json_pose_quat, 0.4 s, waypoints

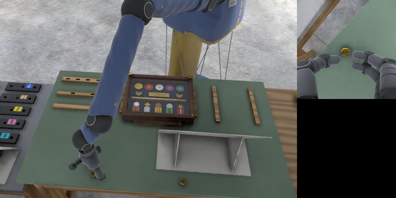R 254 -1186 35, -1 0 -100, -99 14 1, 27, tips 0 -26 158, 15 24 160, -15 24 160. Base. Camera 735 -1365 1094, -43 46 -78, 72 69 1
{"arm": {"position": [0.254, -1.186, 0.035], "rotation": [0.001, 0.655, -0.755, -0.004], "gripper": 0.027, "thumb": [0.000, -0.026, 0.158], "index": [0.015, 0.024, 0.160], "middle": [-0.015, 0.024, 0.160]}, "base": [0.000, 0.000, 0.000]}

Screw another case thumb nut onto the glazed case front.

{"arm": {"position": [0.255, -1.196, -0.001], "rotation": [-0.003, 0.655, -0.755, -0.003]}}
